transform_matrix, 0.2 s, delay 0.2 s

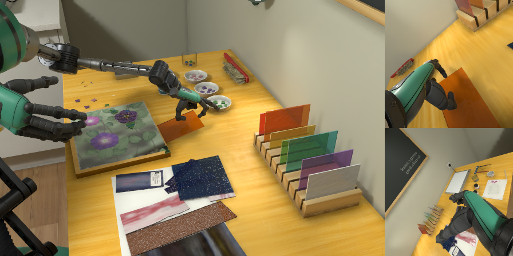R 492 18 453, 32 90 -30, 88 -40 -25, 96, tips 15 -12 123, 21 106 124, 4 106 125, -13 107 122, -28 104 102. L 409 609 34, -1 -2 -100, -66 -75 2, 80, tips 16 -21 106, 16 -79 109, 4 -153 102, -10 -40 66, -21 -39 59. Camera 1001 -409 816, -41 71 -57, 87 49 -2
right matrix: 0.340 0.882 0.325 0.492 0.185 -0.401 0.897 0.018 0.922 -0.245 -0.300 0.453; gripper: 0.096; thumb: 0.015 -0.012 0.123; index: 0.021 0.106 0.124; middle: 0.004 0.106 0.125; ring: -0.013 0.107 0.122; little: -0.028 0.104 0.102
left matrix: 0.755 -0.656 -0.007 0.409 -0.656 -0.754 -0.024 0.609 0.010 0.023 -1.000 0.034; gripper: 0.080; thumb: 0.016 -0.021 0.106; index: 0.016 -0.079 0.109; middle: 0.004 -0.153 0.102; ring: -0.010 -0.040 0.066; little: -0.021 -0.039 0.059

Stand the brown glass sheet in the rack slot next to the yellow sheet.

right matrix: 0.340 0.882 0.325 0.491 0.184 -0.402 0.897 0.017 0.922 -0.245 -0.299 0.453
left matrix: 0.754 -0.657 0.022 0.406 -0.657 -0.754 0.007 0.605 0.012 -0.019 -1.000 0.046; gripper: 0.077; index: 0.017 -0.073 0.108; ring: -0.010 -0.041 0.066
